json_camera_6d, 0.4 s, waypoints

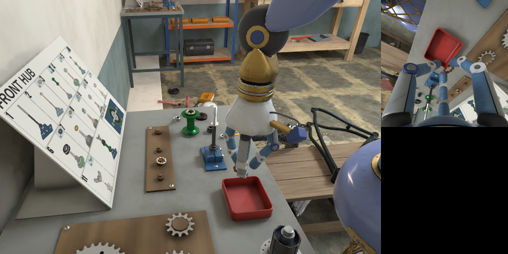R 107 73 537, 0 85 53, -99 8 -12, 23, tips 0 -17 145, 19 9 146, -19 8 146. Base. Camera 451, -1 -85 -53
{"arm": {"position": [0.107, 0.073, 0.537], "rotation": [0.140, 0.528, -0.838, -0.990, 0.076, -0.117], "gripper": 0.023, "thumb": [0.000, -0.017, 0.145], "index": [0.019, 0.009, 0.146], "middle": [-0.019, 0.008, 0.146]}, "base": [0.000, 0.000, 0.000]}

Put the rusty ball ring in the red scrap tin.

{"arm": {"position": [0.108, 0.101, 0.556], "rotation": [0.139, 0.528, -0.838, -0.990, 0.081, -0.114], "gripper": 0.008, "thumb": [0.000, -0.017, 0.145], "index": [0.013, 0.008, 0.143], "middle": [-0.012, 0.007, 0.144]}, "base": [0.000, 0.000, 0.000]}
